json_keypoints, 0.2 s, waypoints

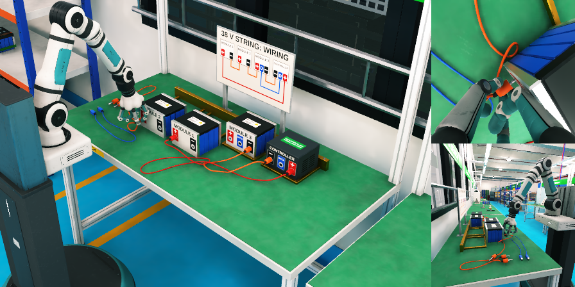R 518 70 54, 25 0 -97, 1 -100 0, 20, tips 0 -13 150, -18 8 93, 8 17 145, -12 18 148, -26 -8 108. Base. Camera -843 -1760 1394, 60 59 -54, 71 -71 1
{"arm": {"points": [488.2, 69.5, 170.0, 518.2, 89.5, 53.8, 518.7, 50.0, 53.8], "thumb": [0.0, -12.9, 150.1], "index": [-17.6, 8.2, 92.7], "middle": [8.5, 17.1, 145.2], "ring": [-12.1, 17.6, 148.4], "little": [-25.6, -8.1, 108.4]}, "base": [0.0, 0.0, 0.000]}

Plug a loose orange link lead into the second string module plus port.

{"arm": {"points": [489.2, 69.4, 170.3, 518.8, 94.6, 54.1, 519.3, 45.0, 54.0], "thumb": [0.0, -24.9, 150.7], "index": [-16.9, 7.8, 94.1], "middle": [13.5, 23.1, 144.2], "ring": [-14.6, 21.6, 148.4], "little": [-26.3, -8.1, 108.7]}}
